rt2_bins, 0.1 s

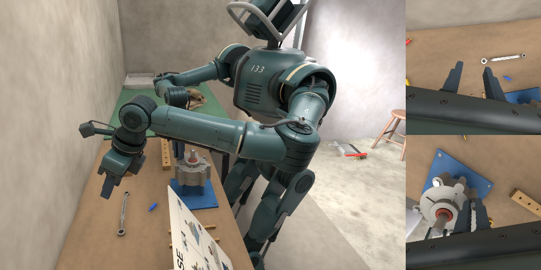R 387 40 140, -2 0 -100, 54 -84 0, 9. L 614 253 221, 35 -23 -91, -53 -85 1, 38. Base. Camera 606 782 598, -34 -83 -44, -93 37 2

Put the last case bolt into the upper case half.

0 128 128 128 127 128 88 236 128 128 128 128 128 128 168 128 128 128
